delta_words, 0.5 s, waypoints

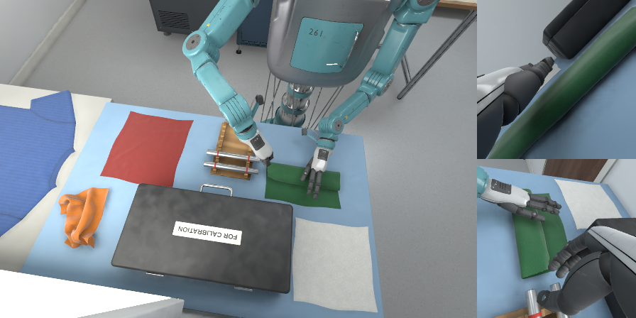R 98 715 403, 7 94 32, 61 22 -76, 31, tips 15 24 124, 21 70 125, 4 70 125. L 301 852 355, -12 90 -43, 25 44 86, 29, tips 55 -104 74, 27 -144 96, 4 -153 102. Base. Camera 1683, 3 89 46, 100 -3 0

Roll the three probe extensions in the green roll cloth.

R right 1 close 1t500501500i500500500m500500500 L away 3 cw 1 close 1t501500500i500501500m500500500 B500500500
